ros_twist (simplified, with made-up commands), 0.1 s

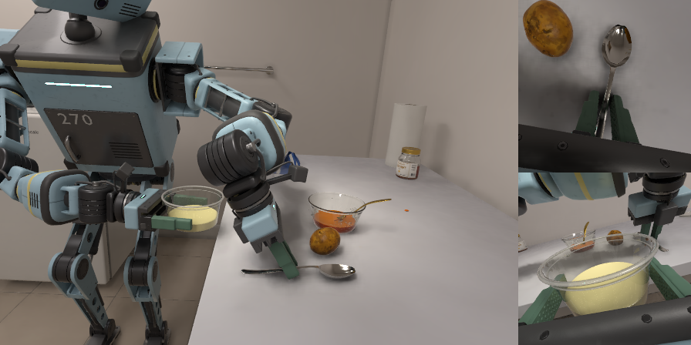R 459 351 792, 11 99 0, 99 -11 0, 103. L 599 536 766, -1 51 -86, 100 1 -1, 17. Camera 1107 474 1074, -96 1 -28, -1 100 5

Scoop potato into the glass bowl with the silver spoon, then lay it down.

right_twist: {linear: {x: 0.000, y: 0.000, z: 0.000}, angular: {x: 0.00, y: 0.00, z: 0.00}}
right_gripper: {position: 0.097}
left_twist: {linear: {x: 0.000, y: 0.000, z: 0.000}, angular: {x: 0.00, y: 0.00, z: 0.00}}
left_gripper: {position: 0.000}
